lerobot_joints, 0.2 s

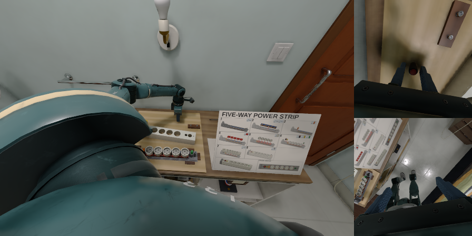R joints 134 48 -104 111 -57 98 -118, 367 -196 437, 0 0 -100, 0 -100 0, 110. L joints 58 59 -77 64 82 -69 -41, 483 478 37, 0 0 -100, -72 -69 0, 35. Torso joints 451. Base. Head 47 45. Camera 85 60 601, 48 52 -70, 73 -68 0
{"right_j1.pos": 133.7, "right_j2.pos": 48.4, "right_j3.pos": -104.2, "right_j4.pos": 111.5, "right_j5.pos": -56.6, "right_j6.pos": 97.7, "right_j7.pos": -118.3, "right_grip.pos": 100, "left_j1.pos": 57.6, "left_j2.pos": 58.6, "left_j3.pos": -77.3, "left_j4.pos": 64.2, "left_j5.pos": 81.6, "left_j6.pos": -69.0, "left_j7.pos": -41.1, "left_grip.pos": 32, "t1.pos": 450.5, "forward.pos": 0.0, "left.pos": 0.0, "turn_left.pos": 0.0, "pan.pos": 47.2, "tilt.pos": 44.6}

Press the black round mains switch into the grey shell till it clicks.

{"right_j1.pos": 133.7, "right_j2.pos": 48.5, "right_j3.pos": -104.2, "right_j4.pos": 111.5, "right_j5.pos": -56.6, "right_j6.pos": 97.7, "right_j7.pos": -118.3, "right_grip.pos": 100, "left_j1.pos": 57.6, "left_j2.pos": 58.7, "left_j3.pos": -77.2, "left_j4.pos": 64.2, "left_j5.pos": 81.6, "left_j6.pos": -69.1, "left_j7.pos": -41.1, "left_grip.pos": 0, "t1.pos": 450.5, "forward.pos": 0.0, "left.pos": 0.0, "turn_left.pos": 0.0, "pan.pos": 47.2, "tilt.pos": 44.6}
